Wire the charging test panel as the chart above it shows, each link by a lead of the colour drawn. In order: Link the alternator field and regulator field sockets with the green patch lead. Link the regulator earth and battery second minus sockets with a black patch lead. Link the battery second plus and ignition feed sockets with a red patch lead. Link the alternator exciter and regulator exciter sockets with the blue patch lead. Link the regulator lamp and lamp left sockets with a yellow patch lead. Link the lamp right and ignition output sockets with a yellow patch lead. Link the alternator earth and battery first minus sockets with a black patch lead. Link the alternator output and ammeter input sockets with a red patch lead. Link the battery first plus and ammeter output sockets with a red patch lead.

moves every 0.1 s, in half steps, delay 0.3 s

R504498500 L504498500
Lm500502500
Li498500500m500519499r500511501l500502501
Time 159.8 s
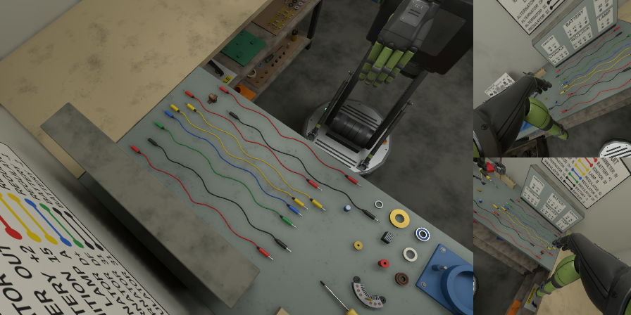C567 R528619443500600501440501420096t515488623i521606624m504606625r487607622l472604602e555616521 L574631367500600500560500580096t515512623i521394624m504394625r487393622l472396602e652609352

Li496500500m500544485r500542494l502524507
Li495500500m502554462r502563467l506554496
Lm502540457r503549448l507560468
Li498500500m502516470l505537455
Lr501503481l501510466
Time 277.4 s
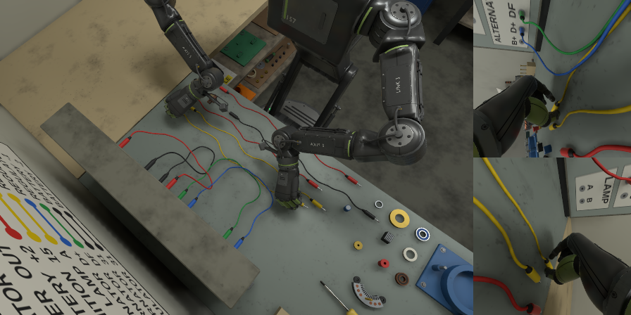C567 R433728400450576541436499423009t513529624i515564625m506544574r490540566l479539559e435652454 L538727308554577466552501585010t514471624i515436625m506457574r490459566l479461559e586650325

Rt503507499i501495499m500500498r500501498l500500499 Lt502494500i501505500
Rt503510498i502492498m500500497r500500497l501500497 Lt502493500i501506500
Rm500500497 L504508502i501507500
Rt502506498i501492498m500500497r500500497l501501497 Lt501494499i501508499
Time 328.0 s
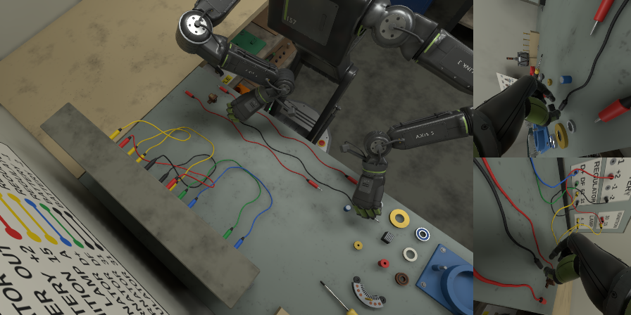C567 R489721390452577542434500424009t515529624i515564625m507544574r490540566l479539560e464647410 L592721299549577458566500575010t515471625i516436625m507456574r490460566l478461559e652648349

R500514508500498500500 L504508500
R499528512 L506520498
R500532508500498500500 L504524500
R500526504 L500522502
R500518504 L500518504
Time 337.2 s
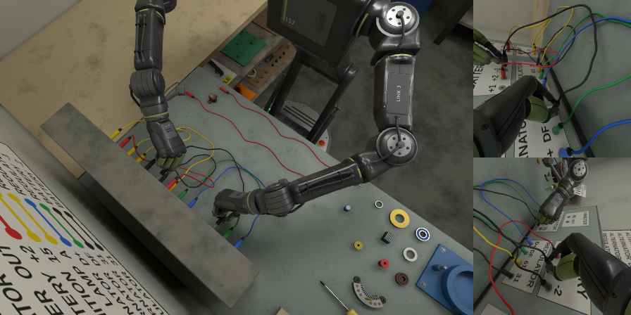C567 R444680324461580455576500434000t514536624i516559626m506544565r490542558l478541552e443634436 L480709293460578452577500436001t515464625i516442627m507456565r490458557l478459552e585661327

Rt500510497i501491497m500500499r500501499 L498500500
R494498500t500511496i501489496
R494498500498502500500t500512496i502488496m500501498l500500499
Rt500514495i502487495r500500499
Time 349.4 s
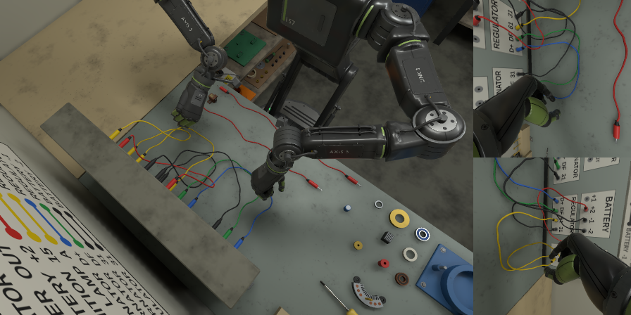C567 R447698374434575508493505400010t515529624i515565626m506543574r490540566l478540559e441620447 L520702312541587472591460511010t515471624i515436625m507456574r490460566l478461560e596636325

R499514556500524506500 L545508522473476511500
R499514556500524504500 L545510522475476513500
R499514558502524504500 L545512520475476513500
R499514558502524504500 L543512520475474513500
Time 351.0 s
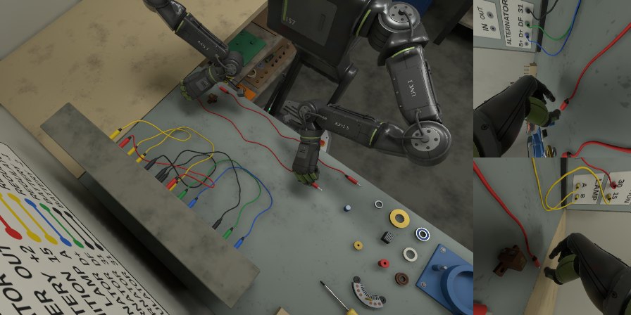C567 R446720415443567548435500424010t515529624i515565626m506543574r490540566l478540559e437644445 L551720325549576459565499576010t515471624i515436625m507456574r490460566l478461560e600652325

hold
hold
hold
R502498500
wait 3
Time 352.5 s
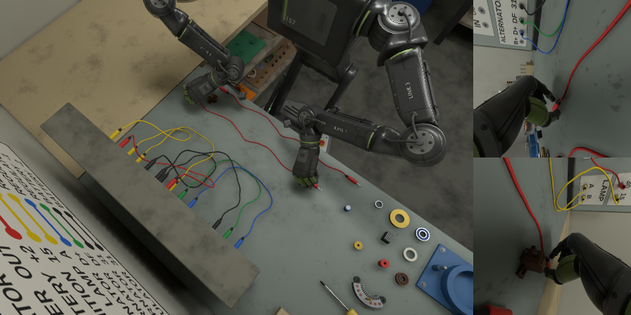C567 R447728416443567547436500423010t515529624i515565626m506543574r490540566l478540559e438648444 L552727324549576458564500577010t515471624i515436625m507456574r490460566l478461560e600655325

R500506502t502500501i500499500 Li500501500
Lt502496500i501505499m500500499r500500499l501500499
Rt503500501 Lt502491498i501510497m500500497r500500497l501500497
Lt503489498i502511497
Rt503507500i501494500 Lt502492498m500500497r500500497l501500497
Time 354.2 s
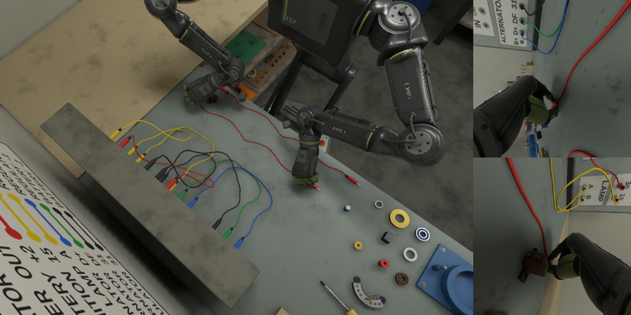C567 R447728415442567546436498423000t514538624i515561627m507543571r490540563l479540557e439649443 L551727324549576457564502577001t514464623i516440624m507455563r490459557l478459552e600656325

Lt501497500i501506499
Rm500500497r500501497l500501498 Lt500499500i500502500
Lt500501500i500499500l500501500
Rt501510497m500500497r500501498l500501498 Lt500503500i500497500
hold
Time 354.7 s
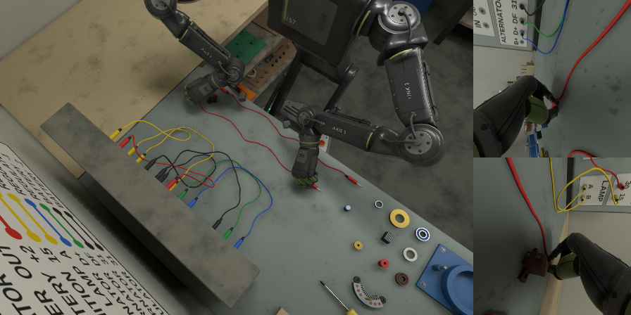C567 R447728415442567546436498423000t514538624i515561627m507544567r490540559l479540554e439649443 L551727324549576457564502577001t514464623i516439625m507455563r490457556l478458551e600656325

Rm500501498r499501499l500501499
hold
hold
Rr500501499 Lt501500501i500500501m499501511r500502510l501502509
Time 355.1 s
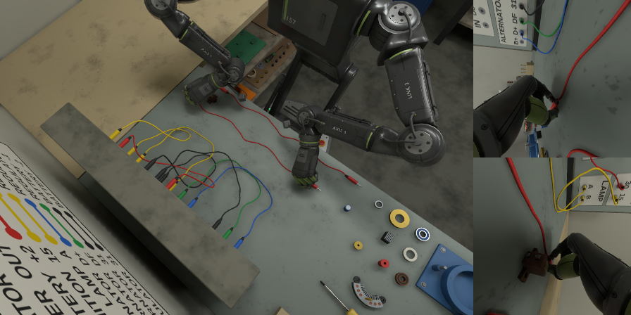C567 R447728415442567546436498423000t514539624i515561627m507544564r490541557l478541551e439649443 L552727324549576457564502577004t514466623i515438624m507455563r490457556l478459551e600656325

hold
Lt501499501i500501501
Lt501498501i500502501
Lt501497501i500503501m500500501
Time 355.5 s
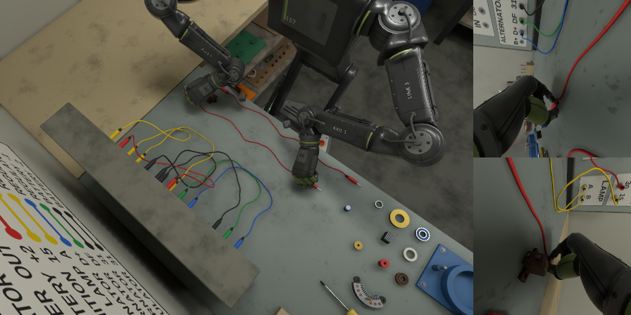C567 R447728415442567546436498423000t514539624i515561627m507545563r490542556l478542551e439649443 L552727324549576457564502577003t514466623i515438624m506456569r490459562l478461556e600656325

Lt501496500i500504500
Lt501497499i500503499
Lt502493498i501507498m500500498r500500498l500500498
Lt502490496i502510496m500500497r500500497l501500497
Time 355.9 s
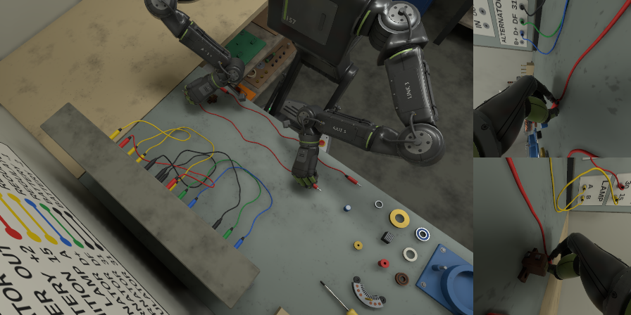C567 R447728415442567546436498423000t514539624i515561627m507545563r490543556l478542551e439649443 L551727324549576457564502577002t514465625i515440626m506456574r490459566l478461560e600656325

Lm500500497r500500497
Lt502490497i502511497m500500497r500500497l501499497
Lt502491498m500500497r500500497
Lm500500497r500500497l501499498
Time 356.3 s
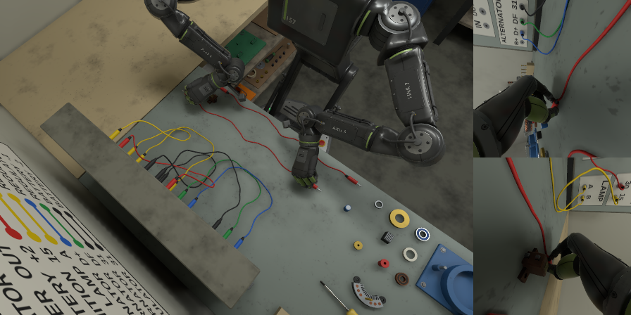C567 R447728415442567546436498423000t514538624i515561627m507545563r490543556l478542551e439649443 L551727324549576457564502577000t514463624i516440625m506456572r490459564l479461557e600656325

R502506506t501511496i503483494 Lt502489497i502513496m500500497r500500497l500500498
R502496506t501513496i503481494 L506496502t502488496i503514495m500500497l500500498
R504480506i503481493 L506482504m500500497r500499497l500500498e506486498
R508458506t502514495 L504460508i502514495m500500497l500499498e504472496
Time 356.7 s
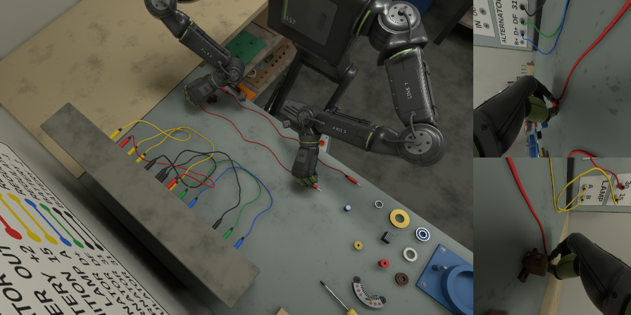C567 R447728415442567546436498423000t514538624i515561627m507545563r490543556l478542551e439649443 L551727324549576457564502577000t514463624i516440626m506456569r490459560l479460555e600656325

R512448505t502511497i502487496 L501448512t501491497i500510497m500500497
R508464504t502508498i502492498 L501464510t501495498i500506498r499499499l500499499
Rt502509498m500500501r500500501l501500501 L500486504r499499500l500499500
Rm500500502l501499501 Lt501494498m500500501l500500501
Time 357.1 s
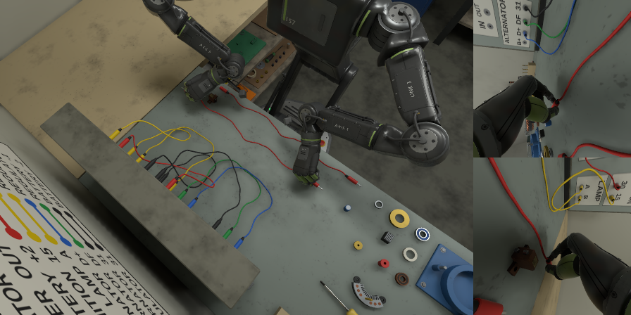C567 R448722416442567547437500423000t513536625i516558626m507545563r490543556l478542551e438646444 L552721325549577458564501576000t514463624i516441625m506456565r490459557l479459552e601653325

Rt501509497r500500502 Lr500500501
R502498500
hold
R500504502
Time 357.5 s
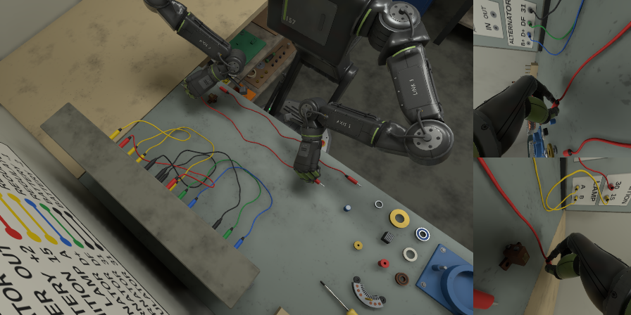C567 R448719416443567547436500423001t514536625i517559626m507545564r490542557l479541552e437644445 L552718326549577458564500577001t514464624i516441625m506456564r490458557l478459552e601650325

R496524502
R492540502e502518492
R494538502
R498524502
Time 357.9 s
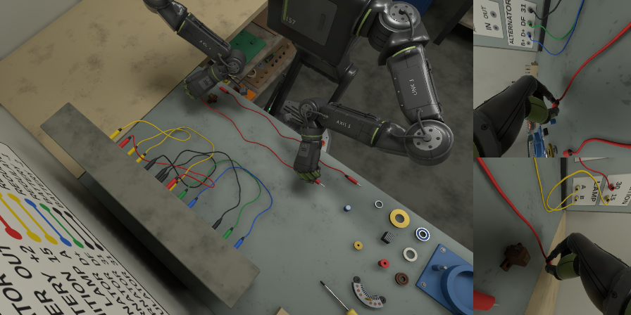C567 R448720416443567547436500423001t514536625i517559626m507545565r490542558l479541552e438644445 L552718326549577458564500577001t514464624i516441625m506456565r490458558l478459552e601650325

R500512502
Rt501506498i500494498l500500501
Rt500502500i500499500l500500501
R500502502t500499500i500502500l500500499
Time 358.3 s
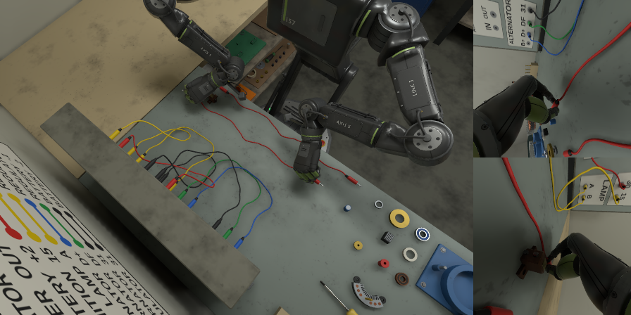C567 R447728416442567547436500423001t514536625i517559626m507545565r490542558l479541552e438648443 L552718326549577458564500577001t514464624i516441625m506456565r490458558l478459552e601651325

Rt500497500i500504500l500500499
Rt500495499i500506500l501500500
Rt501494499i500508500m500500502r500500502l500500502
Rt501496500i499508500m500497505l500499505
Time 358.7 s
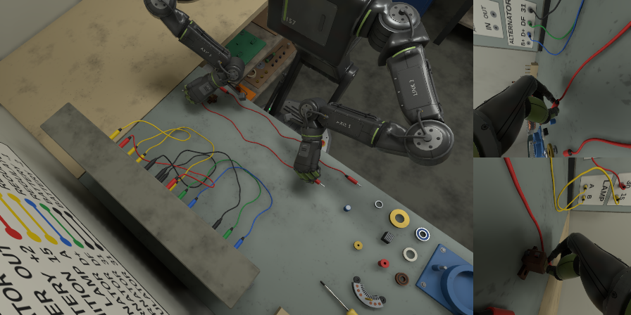C567 R447728416442567547436499423003t513534625i516559626m507545565r490542558l478541552e438648443 L552718326549577458564500577001t514464624i516441625m506456565r490458558l478459552e601651325

Rt501499500m500498505r500497504
R500498502i499504500m500500503r500498504l500500503
R500486502m500500502r500500503l500500502
R500474502t502501500i500498500m499500502r500500502
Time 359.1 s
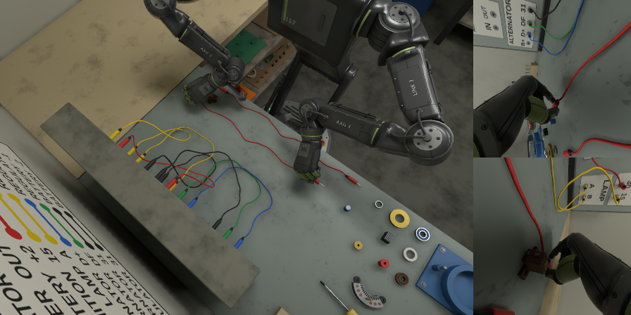C567 R447728416442567547436500423011t514529625i515566625m507543569r490542560l478540555e438649443 L552718326549577458564500577001t514464624i516441625m506456565r490458558l478459552e601651325

R502470504t501500500i500496500m499500502r500500502
R502472504m500500502l501500501
L502498502
Rm500501502r500500501
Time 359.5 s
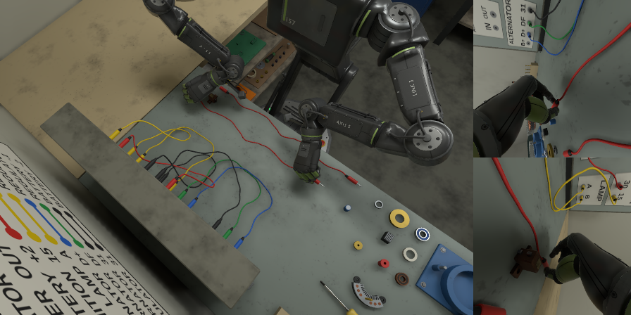C567 R447725415443567547436500423011t515529625i515567626m506543571r490541564l478540558e438647444 L551718326549577458564500577001t514464624i516441625m506456565r490458558l478459552e601651325

R502498502l500499501
hold
hold
hold
hold
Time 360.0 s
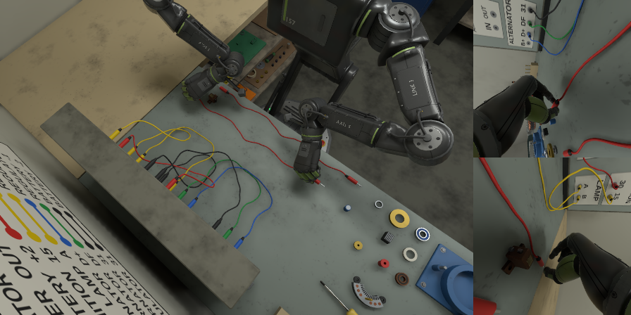C567 R447722416443567547436500423010t515529624i515565626m506543574r490540566l479539559e437645445 L552718326549577458564500577001t514464624i516441625m506456565r490458558l478459552e601651325

hold
R500510502500490500500
R500522504500482500500
R500526504500486500500
R500524502e502508492
R500518502
R502512500
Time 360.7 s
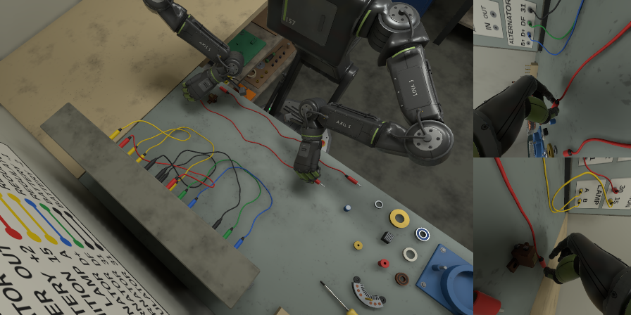C567 R447724416440567543442500419010t515529624i515565625m506544574r490540566l478539560e437646446 L552718326549577458564500577001t514464624i516441625m506456565r490458558l478459552e601651325

hold
R502506504500500498500
hold
R500506502t503500500i500499500
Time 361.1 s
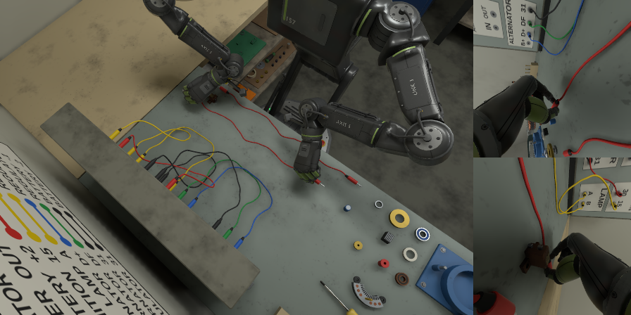C567 R447728416438566542444499417010t513529624i515564625m506544574r490540566l478539560e438647444 L552718326549577458564500577001t514464624i516441625m506456565r490458558l478459552e601651325

hold
Rt503501500
R502508504t503506500i501495500
Rt502506500
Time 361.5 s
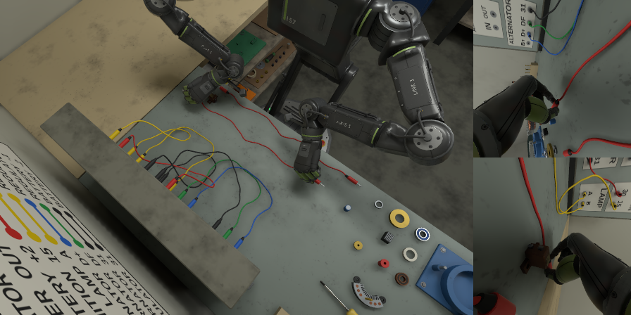C567 R447728416438566542444499417010t513529624i515564625m506544574r490540566l478539560e438648444 L552718326549577458564500577001t514464624i516441625m506456565r490458558l478459552e601651325

Rt502506500i501494500
Rt501506500i501493500
Rt501505500i501492499
Rt501506500i501490499
Rt501502499i501493498
